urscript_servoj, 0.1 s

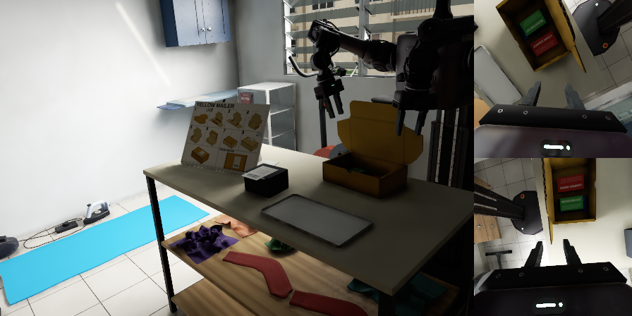R joints 128 48 -118 114 -72 37 59, 414 -156 1026, -16 24 -96, 98 15 -12, 40. L joints 129 49 -117 117 -73 26 41, 433 176 1021, 2 -15 -99, -90 44 -8, 49. Torso joints 699. Base. Camera 1369 873 1337, -42 -85 -32, -88 47 -9
servoj([2.2382, 0.8348, -2.0563, 1.9882, -1.2490, 0.6525, 1.0344]) # right
rq_move(162) # right
servoj([2.2534, 0.8626, -2.0425, 2.0506, -1.2796, 0.4497, 0.7183]) # left
rq_move(142) # left
set_torso([0.699])
set_base([0.000, 0.000, 0.0000])

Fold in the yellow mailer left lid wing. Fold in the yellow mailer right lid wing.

servoj([2.2399, 0.8338, -2.0551, 1.9881, -1.2506, 0.6544, 1.0347]) # right
servoj([2.3239, 0.9756, -2.0666, 2.1175, -1.2987, 0.5002, 0.9992]) # left
rq_move(149) # left
set_base([0.000, 0.000, 0.0004])
